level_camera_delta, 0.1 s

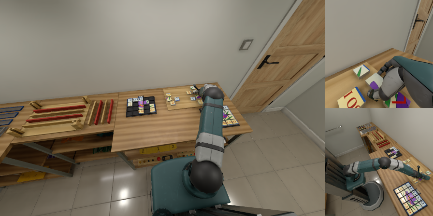R 340 769 832, -35 79 51, 82 0 57, 32, tips 15 14 124, 15 79 125, 7 43 74. Base. Head -8 51. Camera 796, 0 78 63, 100 0 0

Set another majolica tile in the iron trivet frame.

R500501500500500500487t500507500i500493500m500500500 B500500500 E500500
